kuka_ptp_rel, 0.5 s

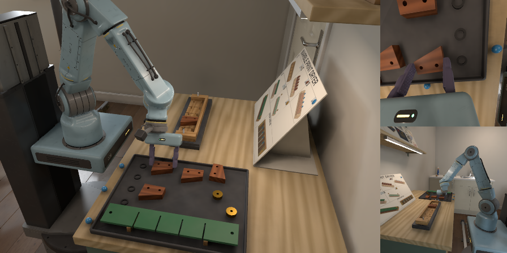R joints 38 22 21 127 -74 45 -72, 427 -226 31, 3 -47 -88, -100 -7 0, 58. Torso joints 354. Base. Camera 655 -872 575, -16 84 -53, 98 20 2

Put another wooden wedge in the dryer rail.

PTP_REL {A1 1.85, A2 -4.90, A3 2.23, A4 -2.62, A5 7.68, A6 4.34, A7 -11.14}
GRIP(49.9)
